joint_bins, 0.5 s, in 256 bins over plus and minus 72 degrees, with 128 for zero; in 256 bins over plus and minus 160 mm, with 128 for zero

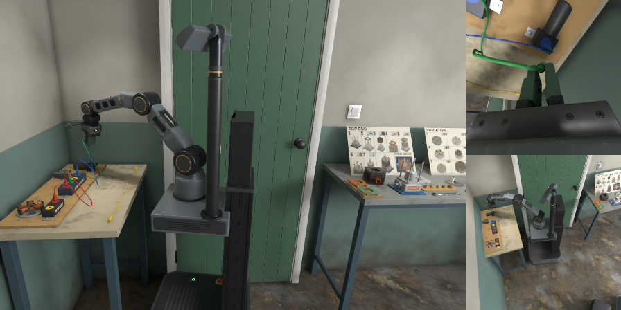R joints 20 38 67 -3 60 -71, 625 -215 184, 22 -14 -96, 76 -59 26, 10. Torso joints 483. Base. Camera -180 1186 631, 4 -95 -32, -100 -6 5

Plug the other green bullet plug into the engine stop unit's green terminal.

127 139 111 156 131 143 0 128 128 128 128
